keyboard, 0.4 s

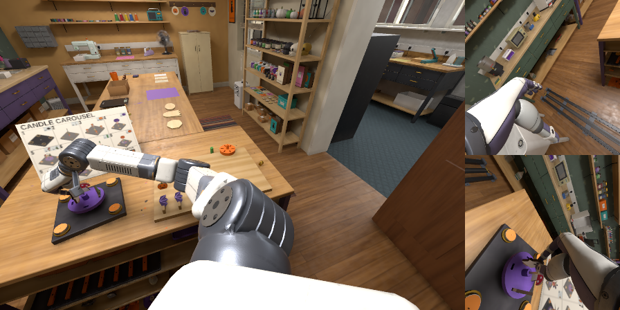R -567 492 432, -22 91 36, -91 -6 -41, 0, tips 15 37 124, 16 53 125, 6 45 63, -10 43 56, -22 42 51. L -549 330 -313, 0 100 0, 99 0 -16, 96, tips 15 12 123, 21 -106 124, 4 -106 125, -13 -107 122, -28 -104 102. Base. Head -81 37. Camera 631, 0 61 80, 100 0 0

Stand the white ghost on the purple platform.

R> a33 f17 w12 q3
